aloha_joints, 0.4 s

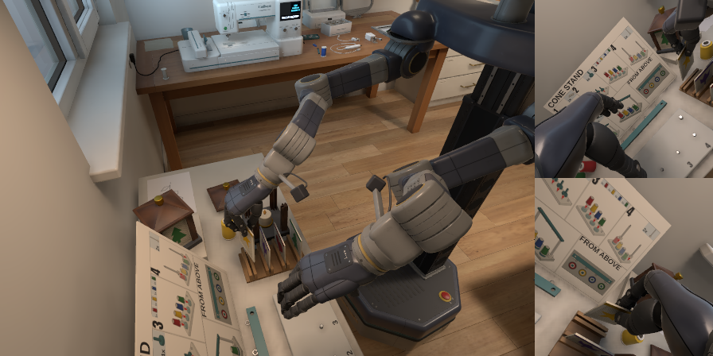R joints 0 80 -74 49 39 -72 56, 696 2 159, 5 -1 -100, 99 -11 5, 0, tips 14 38 125, 24 50 125, 6 54 125, -10 40 59, -21 40 54. L joints -11 72 43 66 -17 -98 -48, 652 242 231, 0 0 -100, -92 40 0, 96, tips 15 12 123, 21 -106 124, 4 -106 125, -12 -107 122, -28 -104 102. Torso joints 522. Camera 834 446 728, -31 -68 -67, -90 43 -2
[-0.191, 1.256, 0.746, 1.152, -0.300, -1.708, -0.837, 1.00, 0.015, 0.012, 0.123, 0.021, -0.106, 0.124, 0.004, -0.106, 0.125, -0.012, -0.107, 0.122, -0.028, -0.104, 0.102, -0.002, 1.404, -1.285, 0.848, 0.682, -1.253, 0.986, 0.00, 0.014, 0.038, 0.125, 0.024, 0.050, 0.125, 0.006, 0.054, 0.125, -0.010, 0.040, 0.059, -0.021, 0.040, 0.054, 0.522]

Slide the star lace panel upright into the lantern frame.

[-0.191, 1.257, 0.745, 1.151, -0.301, -1.709, -0.837, 1.00, 0.015, 0.012, 0.123, 0.021, -0.106, 0.124, 0.004, -0.106, 0.125, -0.012, -0.107, 0.122, -0.028, -0.104, 0.102, 0.085, 1.486, -1.238, 0.917, 0.859, -1.224, 0.688, 0.00, 0.017, 0.052, 0.120, 0.023, 0.047, 0.124, 0.006, 0.049, 0.122, -0.010, 0.042, 0.057, -0.022, 0.042, 0.051, 0.521]
